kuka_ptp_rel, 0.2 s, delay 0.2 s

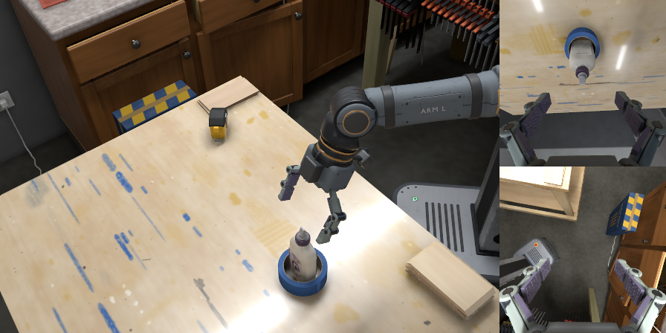R joints 47 10 74 25 -111 130, 636 -226 240, 16 27 -95, 81 -59 -3, 106. L joints -2 76 79 62 -63 34, 485 661 185, 33 29 -90, -66 75 0, 106. Torso joints 878. Camera 420 1268 988, 16 -66 -73, -98 -16 -7

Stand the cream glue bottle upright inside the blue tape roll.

END
